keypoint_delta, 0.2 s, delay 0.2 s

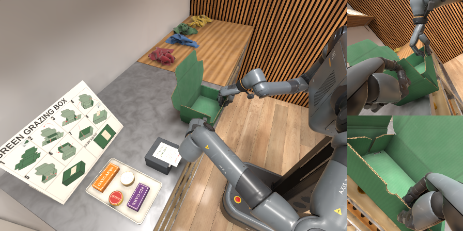R 270 697 701, -1 100 1, -95 -1 32, 0, tips 17 40 123, 24 55 124, 6 52 124, -13 49 121. L 112 646 475, 9 91 39, -21 41 -89, 0, tips 35 -77 94, 29 -110 121, 6 -41 64, -13 -37 60. Base. Camera 1555, 0 75 67, 100 1 0

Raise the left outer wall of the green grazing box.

R500500500504500498496500501t504529486i499482492m500491495r500497499 L496488564512504479522506477t500500500i500498499m500500500r500500500 B500500500
